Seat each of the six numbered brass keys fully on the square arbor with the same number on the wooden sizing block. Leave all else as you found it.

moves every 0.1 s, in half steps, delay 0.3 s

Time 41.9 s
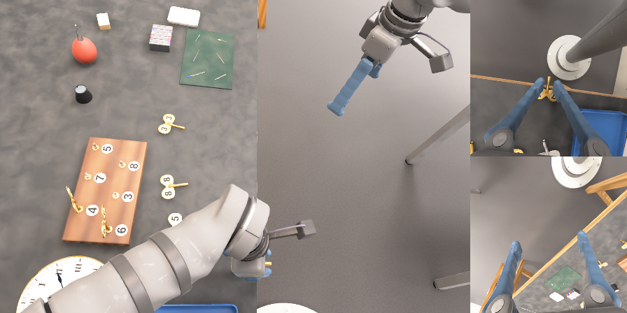C561 R576631363500600500434500425124e657570343 L536672286536593499497500400020e453594232

L510498499500498458500
L509498501499500462500
L507498502500500475500
hold
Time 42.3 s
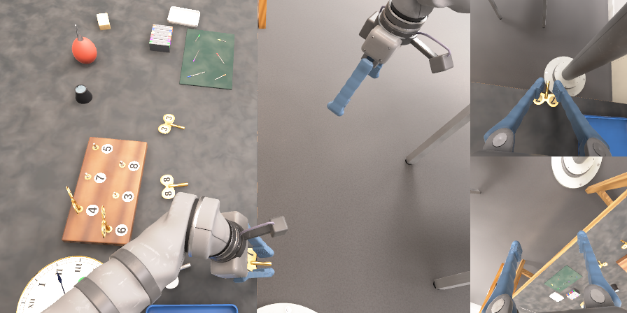C561 R576631363500600500434500425124e657570343 L538671285560580498497500400020e451598222

L502500499501500496500
hold
hold
hold
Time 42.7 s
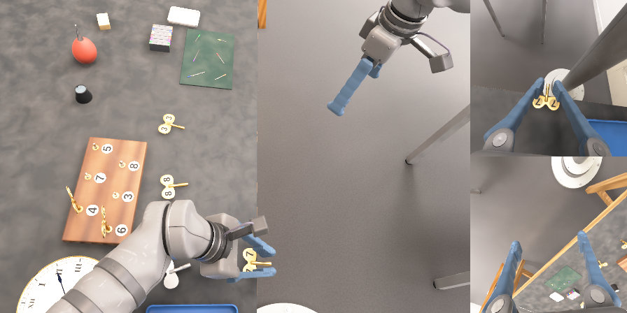C561 R576631363500600500434500425124e657570343 L539671286570571498497500400020e451601218

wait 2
L498508501485500501500
L499516503471500502500
L499516503465500502500
L500512500468500500500
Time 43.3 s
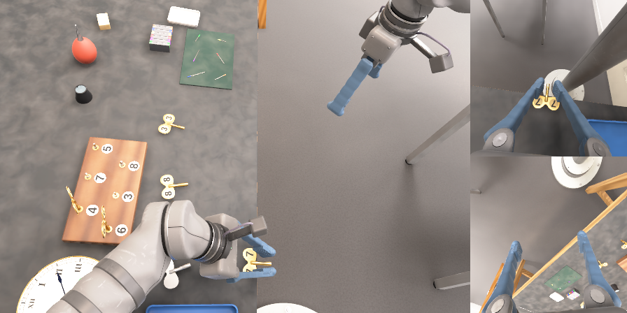C561 R576631363500600500434500425124e657570343 L539671286571571497497498400020e452602219

L499506498479500501500
hold
hold
L502500499500500500480
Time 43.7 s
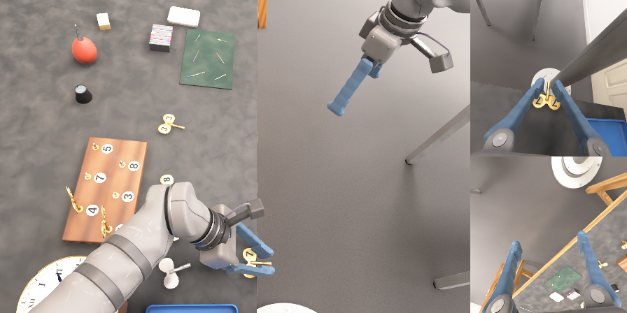C561 R576631363500600500434500425124e657570343 L538674286571569483497479402020e454603227

hold
hold
hold
hold
hold
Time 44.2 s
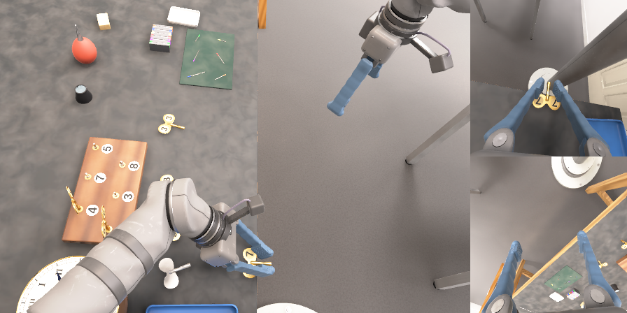C561 R576631363500600500434500425124e657570343 L539674286570569482497477403011e454603228

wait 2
L496484501504504511500
L491468503508506523500
L475460509510510535500
L455466518511512538500
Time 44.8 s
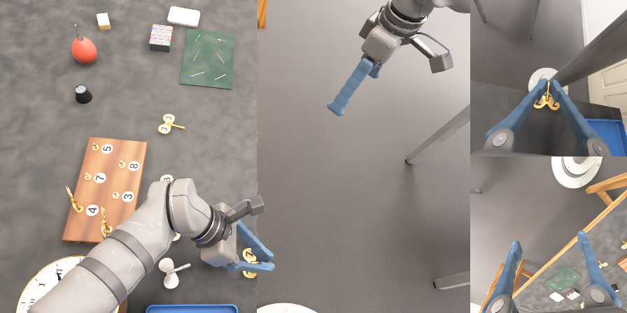C561 R576631363500600500434500425124e657570343 L539674286570569482497477403006e454603228

L431478528510512541500
L415486536510512541500
L406490541512512540500
L404492542513512542500
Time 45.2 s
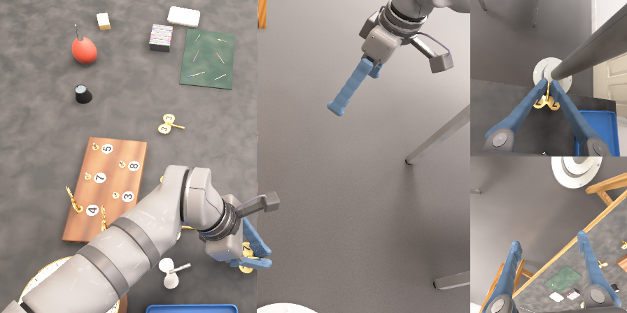C561 R576631363500600500434500425124e657570343 L533668288553583484495483401006e452593232

L403492543513512542500
L404492542513512542500
L403490543513512542500
L404490540511512543500
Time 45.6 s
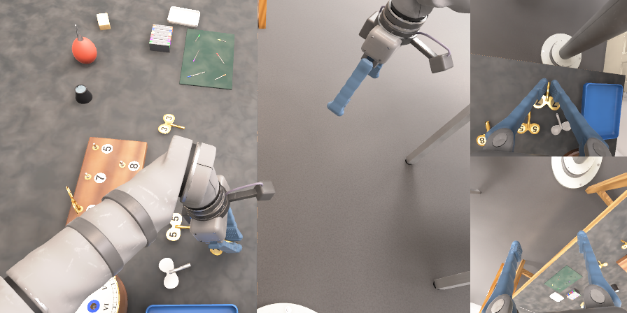C561 R576631363500600500434500425124e657570343 L516666295530595487492489401006e452585236

L403490543511512543500
L403490543513512542500
L403490543513512542500
L404490542513512542500
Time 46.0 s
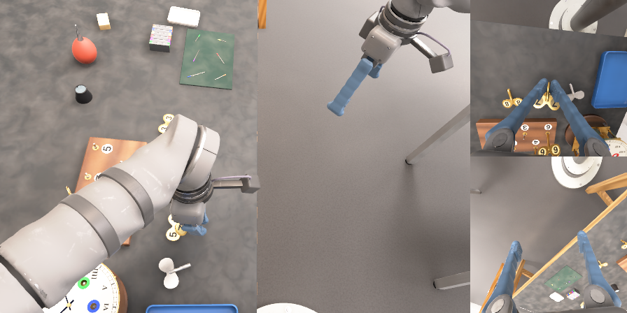C561 R576631363500600500434500425124e657570343 L501664302507599492487493401006e452579238

L404490542513514542500
L404488542513512542500
L404488542513512542500
L404488542513512542500
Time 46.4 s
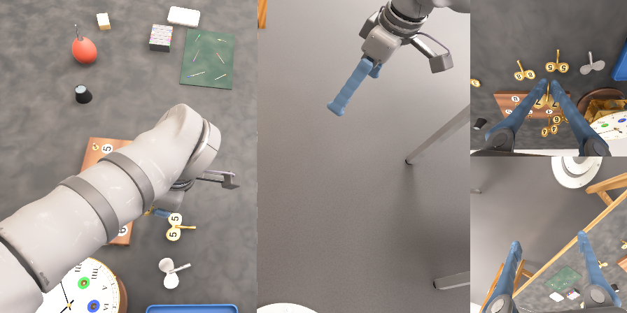C561 R576631363500600500434500425124e657570343 L483663309481598500481497402006e453573241

L404488542513512542500
L404488542513512542500
L408492541512512540500
L420500537513512536500
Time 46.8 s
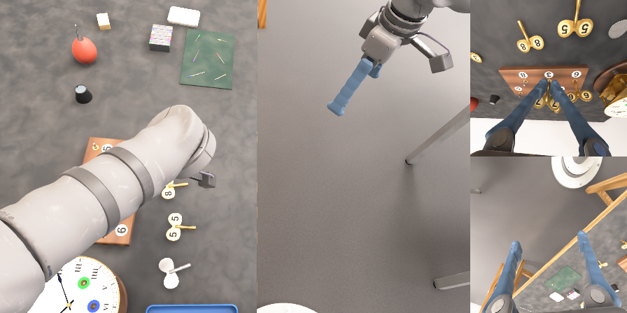C561 R576631363500600500434500425124e657570343 L463660318454588511473498404006e455569245

L445516525509508526500
L470532512e510514516
L491530505502502506500
hold
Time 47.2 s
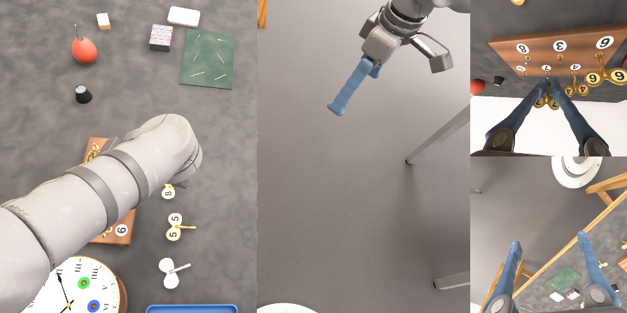C561 R576631363500600500434500425124e657570343 L447659325436574521467498406006e456570247

hold
hold
hold
hold
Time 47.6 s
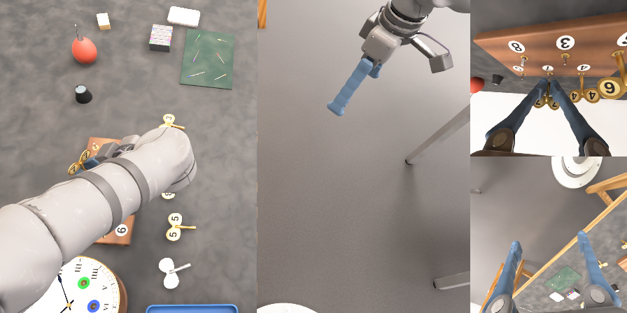C561 R576631363500600500434500425124e657570343 L445663326433571523466498406006e457571249

hold
L499506498
L499510498502500499500
L500512500
L500510500502502499500e501498502
L500506500500512500500e499486496
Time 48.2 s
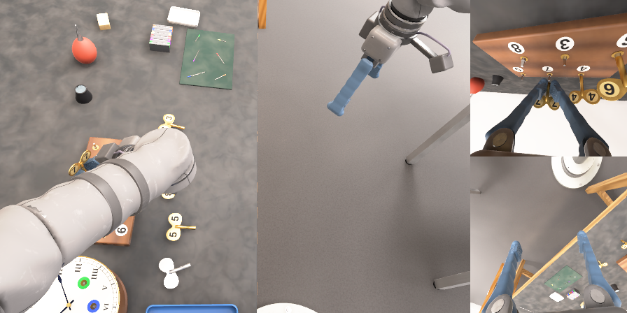C561 R576631363500600500434500425124e657570343 L445664326433571523466498406006e457572249

L500506500499524498500e493472487
L500506500499530498500e492464482
L501506497497530499500e495460485
L501502497498522501500e497470492
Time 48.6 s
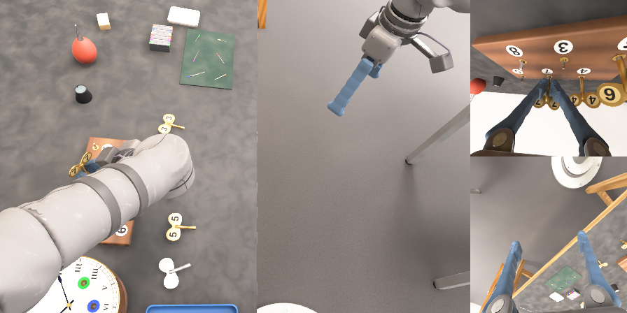C561 R576631363500600500434500425124e657570343 L445665326435571528460500408006e456570248

hold
hold
hold
hold
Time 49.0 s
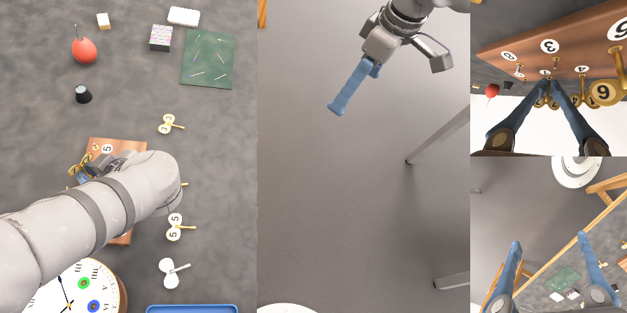C561 R576631363500600500434500425124e657570343 L445665326440571537447499415006e456565246

L501506497500496500500
L501510497500492500500
L501514497500490500500
L501516497500490500500
L501520497499496498500
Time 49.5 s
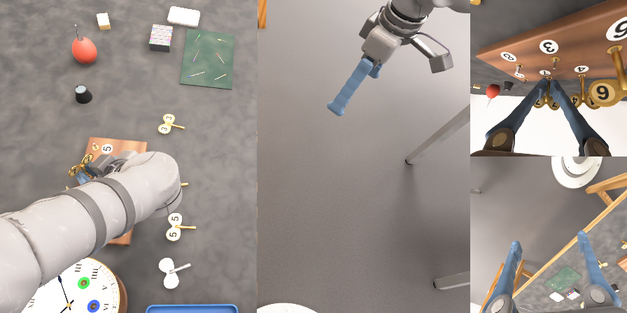C561 R576631363500600500434500425124e657570343 L445666326439571536449499414006e456565247

L501520497497502499500
hold
hold
L501508497499502498500
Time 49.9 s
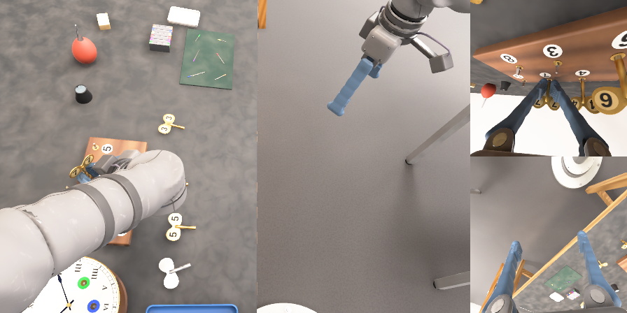C561 R576631363500600500434500425124e657570343 L445667326438571534452499412006e457566248

hold
hold
L501506497497500499510
L499504498497500499509
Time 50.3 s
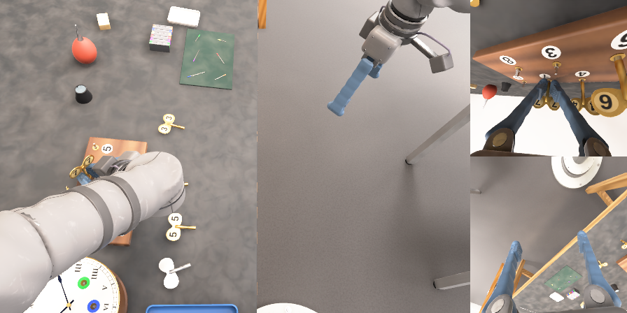C561 R576631363500600500434500425124e657570343 L445667326438570535450500413006e457566248

L499502498
hold
hold
L501500502
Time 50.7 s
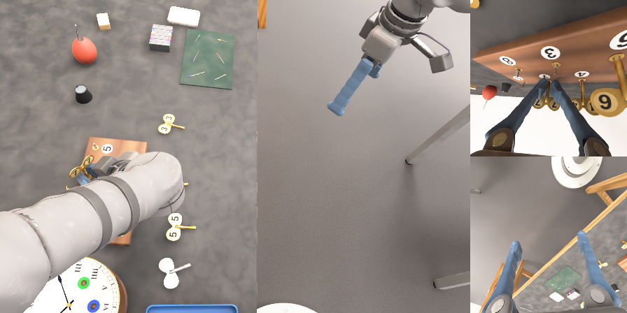C561 R576631363500600500434500425124e657570343 L445668325439571534450499413016e456566248

hold
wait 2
L516494490e504486505
L532486482e508470510
L546468473500496494500e506458504
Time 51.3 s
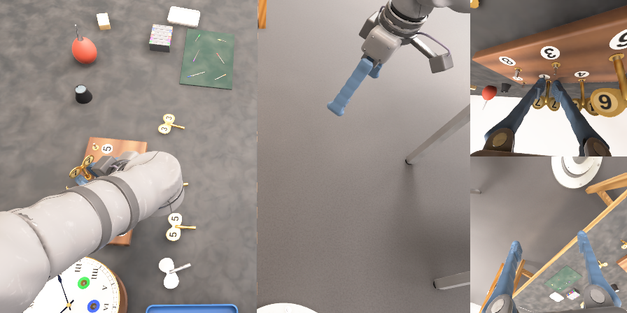C561 R576631363500600500434500425124e657570343 L445668326439571534450499413015e457566248

L553458469495490487485
L556460468491484475500
L558472467489480468500
L557490469489478463500
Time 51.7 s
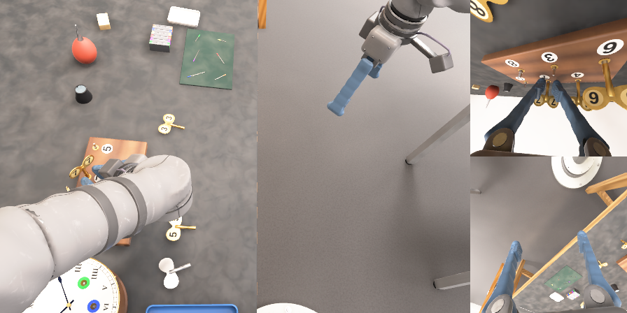C561 R576631363500600500434500425124e657570343 L451664322440572534451500413015e457559248

L555500470489476463500
L556508472489476463500
L556510472489476463500
L556510472491476463500
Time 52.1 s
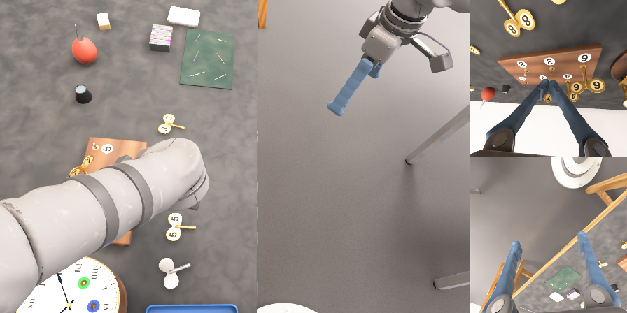C561 R576631363500600500434500425124e657570343 L460660317449583524461503408000e456556245

L554508473491478463500
L554508473491478463500
L554508473489478463500
L558510471489476463500
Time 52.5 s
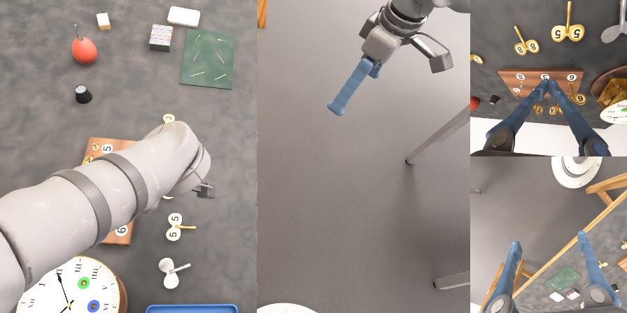C561 R576631363500600500434500425124e657570343 L472661311469594511478504403000e454559241

L558512471490478465500
L552518473493484475500
L543524478497490484500
L527520486
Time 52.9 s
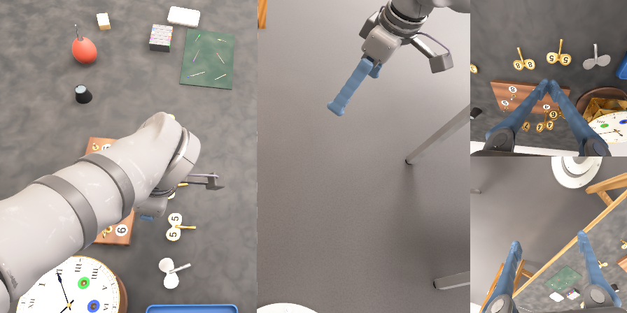C561 R576631363500600500434500425124e657570343 L482663306490600502493502400000e452563238

L513510493
hold
hold
hold
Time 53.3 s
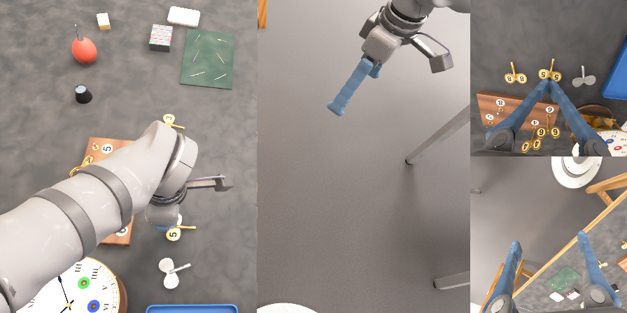C561 R576631363500600500434500425124e657570343 L489666303499600500499500400000e452566237

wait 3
L508510499
L517522500499502498500
L523530498499504498500
L521532499500504500500
L515530499
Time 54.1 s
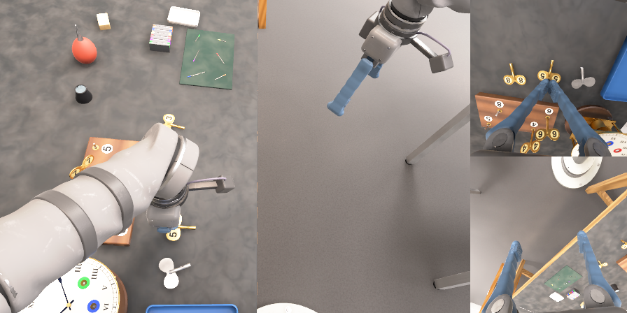C561 R576631363500600500434500425124e657570343 L489667303500600500499500400000e452566237

L511526500
L519516500
L535508498
L558506497
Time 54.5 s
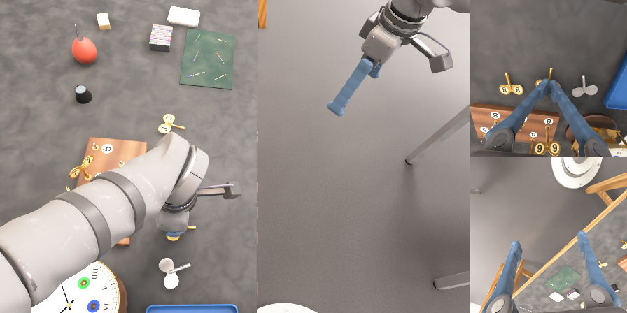C561 R576631363500600500434500425124e657570343 L493673303500600500497500400000e453570241

L575506495
L585506496
L590506496
L592506495
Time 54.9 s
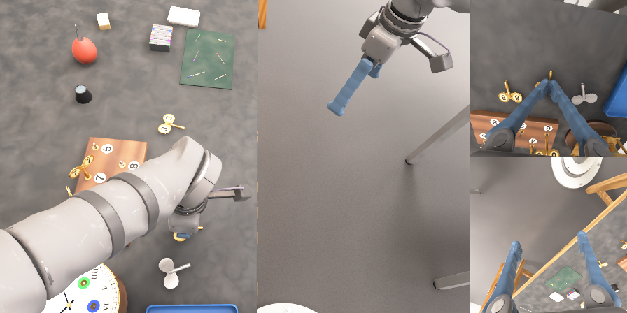C561 R576631363500600500434500425124e657570343 L500674303500600500497500400000e455570245

L592506495
L589506494
L585506496
L573506496
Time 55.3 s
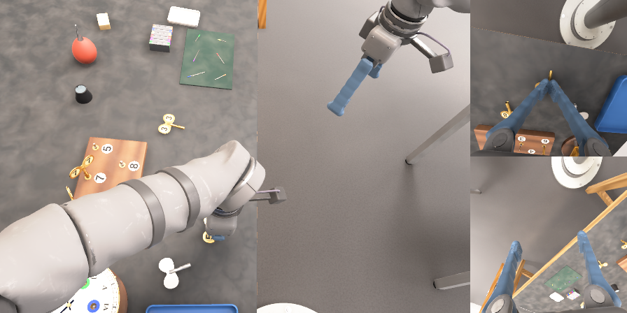C561 R576631363500600500434500425124e657570343 L516674302499600500497500400000e460572254

L556504495
L533498497
L516494498499500496514
L510490499499498485500
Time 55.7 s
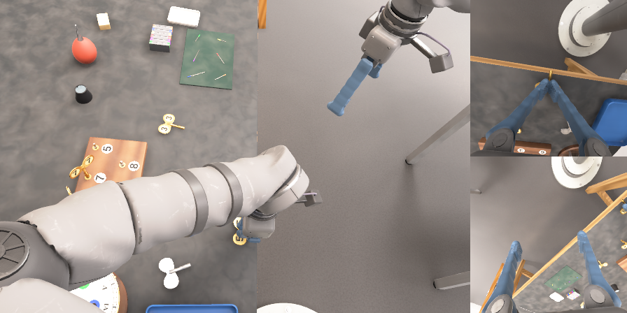C561 R576631363500600500434500425124e657570343 L530674302500600500497500400000e466574262

L510492499498498471500
L510494499499500462500
L511494500500500458500
L513494500500500458500
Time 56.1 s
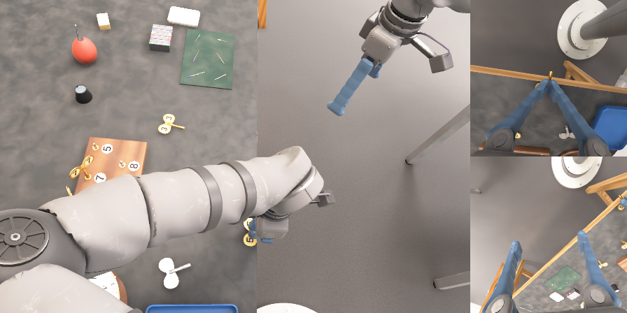C561 R576631363500600500434500425124e657570343 L533673302505600499497500400000e464575260

L513496500498500458500
L511498500498500458500
L511498500499500456500
L511500500499500456500
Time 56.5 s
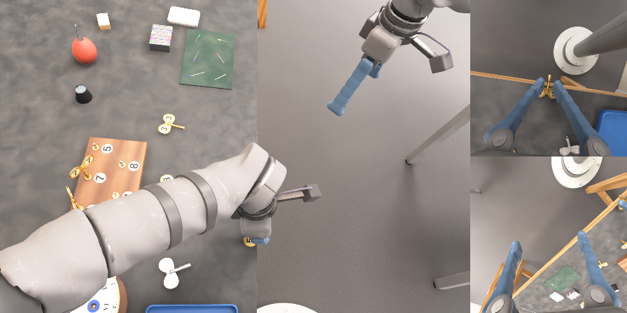C561 R576631363500600500434500425124e657570343 L535672301527596499497500400020e459580251

L511500500500500458500
L509500501500500458500
L508498499499498462500
L504498501499498473500
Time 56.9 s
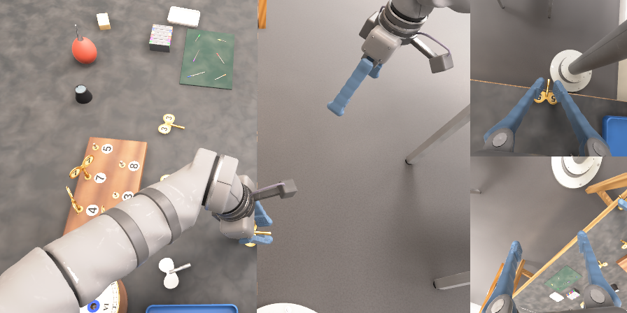C561 R576631363500600500434500425124e657570343 L538672301554584498497499400020e455590239

hold
hold
hold
hold
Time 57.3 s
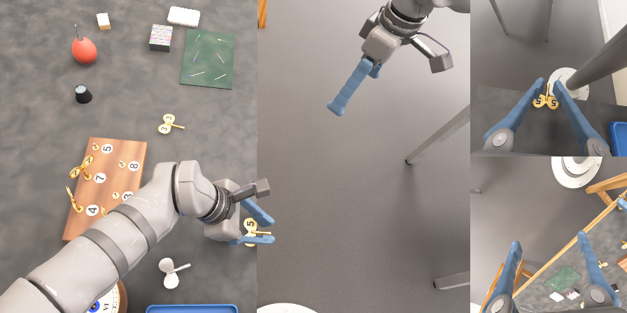C561 R576631363500600500434500425124e657570343 L539671301570571498497500400020e454596235

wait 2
L501508497500502500500
L501516497
L501518497
L501514497
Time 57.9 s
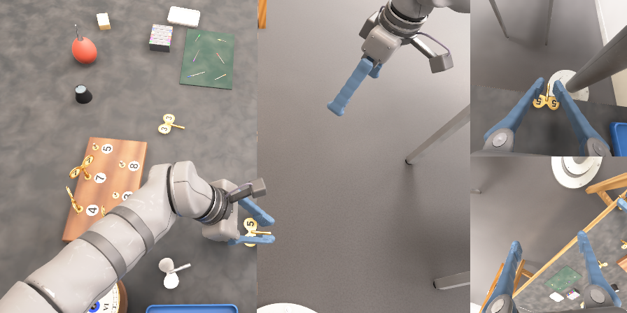C561 R576631363500600500434500425124e657570343 L539671302571571498497500400020e454596235

hold
hold
L501500502
L501500502502500499480
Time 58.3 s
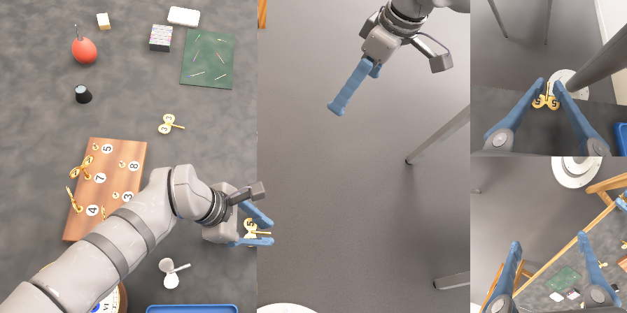C561 R576631363500600500434500425124e657570343 L539674301571570497497499400020e455597235

hold
hold
hold
hold
hold
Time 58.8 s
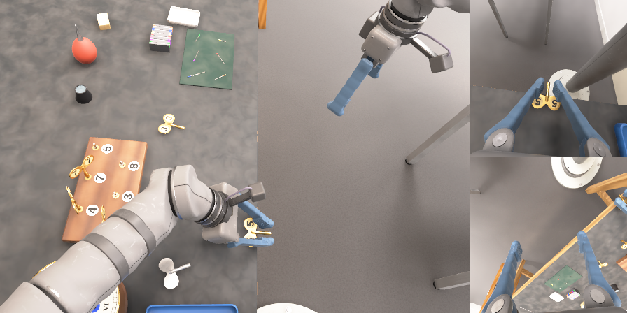C561 R576631363500600500434500425124e657570343 L539674301571570498497500400018e455597235

hold
hold
L497484499500500513500
L492470501500498523500e493448517
L476462510499498534500e492430526
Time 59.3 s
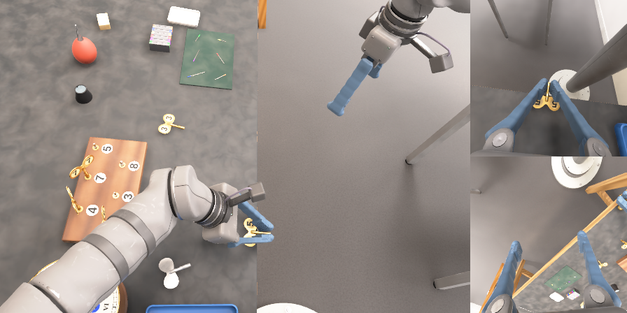C561 R576631363500600500434500425124e657570343 L539674301571570498497500400006e455597235

L456466520499498539500
L432476530498498543500
L416484540499498545500
L406490546499498545500
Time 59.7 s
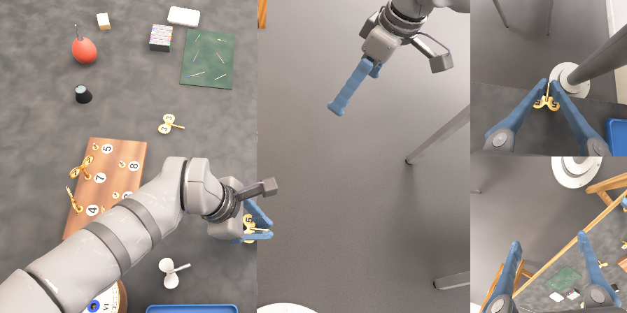C561 R576631363500600500434500425124e657570343 L535669303558582499498500400006e454587238

L401492545500498542500
L401492545501496544500
L401492545501496544500
L404492546499496545500
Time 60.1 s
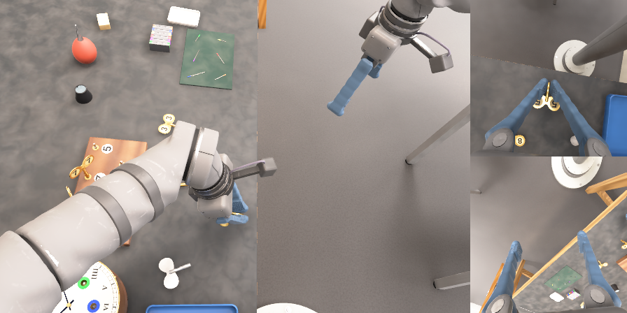C561 R576631363500600500434500425124e657570343 L522666309537593499499499400006e454579243

L401492545499498545500
L401490545499498545500
L401488545499498545500
L401488545499498545500
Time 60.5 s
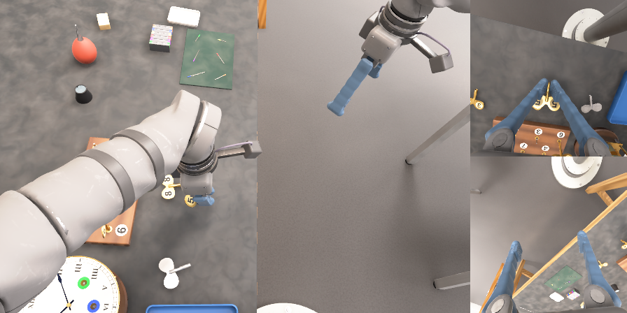C561 R576631363500600500434500425124e657570343 L501665318508600499502499400006e458569251

L403490544499498545500
L403490544501498544500
L404490546501496544500
L402488547501496544500
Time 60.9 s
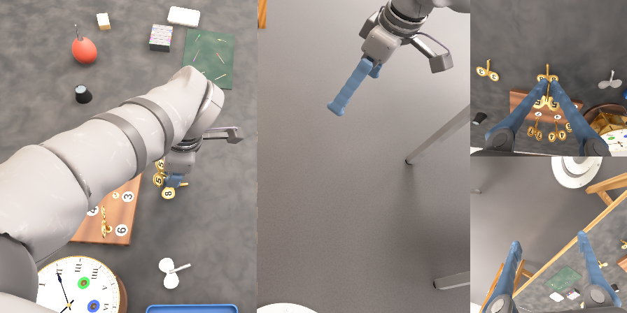C561 R576631363500600500434500425124e657570343 L484663326481598498504499400006e464563259

L403488544499498545500
L403488544499498545500e543512544
L405488544500498542500e540528541
L411494542499498540500e539536539
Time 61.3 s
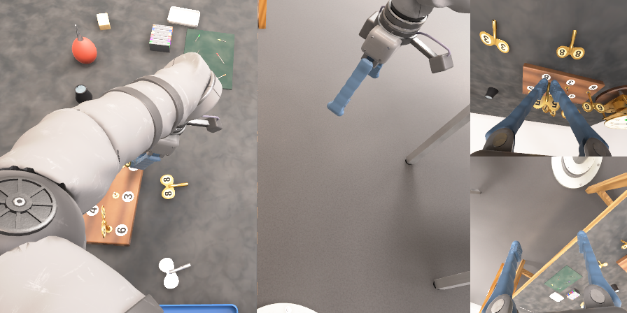C561 R576631363500600500434500425124e657570343 L466661334455589497507500400006e472561267

L420502537500500536500
L447520525500500525500
L472532512501500515500
L492530503
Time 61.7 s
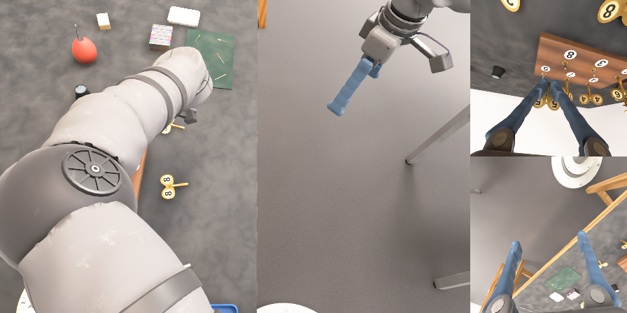C561 R576631363500600500434500425124e657570343 L451659341437577495508501400006e477565273

L498516501
hold
hold
hold
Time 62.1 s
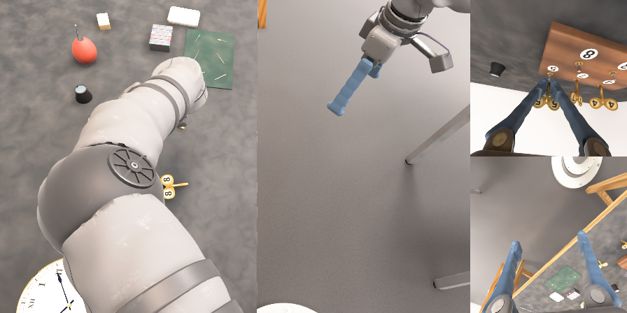C561 R576631363500600500434500425124e657570343 L446663343430571495508502400006e482571277

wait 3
L500506500498500501500
L499510498
L500512500
L500510500500498500500
L500508500500490500500
